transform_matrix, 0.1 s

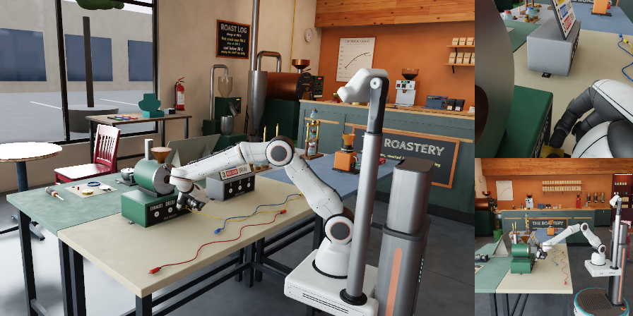R 765 72 44, 50 -10 -86, -19 -98 0, 0, tips 23 54 155, 27 83 158, 9 64 89, -14 61 80, -31 59 73. Base. Camera -329 1309 691, 53 -81 -24, -83 -56 4
matrix: 0.848 -0.186 0.497 0.765 -0.160 -0.983 -0.095 0.072 0.506 0.001 -0.863 0.044; gripper: 0.000; thumb: 0.023 0.054 0.155; index: 0.027 0.083 0.158; middle: 0.009 0.064 0.089; ring: -0.014 0.061 0.080; little: -0.031 0.059 0.073
base: 0.000 0.000 0.000

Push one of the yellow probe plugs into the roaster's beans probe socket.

matrix: 0.846 -0.183 0.500 0.766 -0.157 -0.983 -0.095 0.073 0.509 0.002 -0.861 0.045; thumb: 0.023 0.053 0.155; index: 0.026 0.083 0.158; ring: -0.015 0.061 0.080
